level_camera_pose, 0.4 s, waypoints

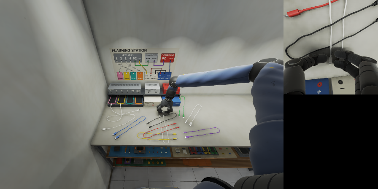R 212 745 603, -10 99 1, -99 -10 9, 17, tips 0 -20 158, 15 19 160, -15 19 160. Base. Camera 767, 0 65 76, 100 0 0
R553686401490599501401490509017t500500500i500500500m500500500 B500500500

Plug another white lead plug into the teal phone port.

R553691401490599501401490509018i500501500
